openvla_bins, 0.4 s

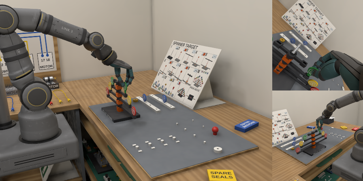R -46 -27 1193, 9 94 32, 95 -18 27, 0, tips 12 34 104, 20 45 105, 6 46 105. Base. Camera 487, -4 -96 -29

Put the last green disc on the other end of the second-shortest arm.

128 134 130 128 129 128 0 128 128 128 128 128 128 128 128 128 128 128 128
